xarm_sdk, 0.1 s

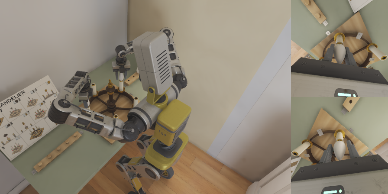R 421 -151 182, 1 0 -100, -63 -78 0, 46. L 419 153 179, 0 0 -100, 65 -76 0, 33. Base. Camera -284 627 1147, 36 -57 -74, -79 -61 8
right.set_servo_cartesian([420.6, -151.4, 182.1, -179.9, -0.3, -38.9])
right.set_gripper_position(352)
left.set_servo_cartesian([419.4, 152.9, 179.3, -179.9, -0.1, 40.5])
left.set_gripper_position(252)
base.move(0.0, 0.0, 0.0)

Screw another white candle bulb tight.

right.set_servo_cartesian([420.3, -151.3, 181.8, -179.9, -0.3, -11.4])
left.set_servo_cartesian([419.3, 152.9, 179.3, -179.9, -0.1, 13.7])
left.set_gripper_position(2)
base.move(0.1, 0.0, 0.0)
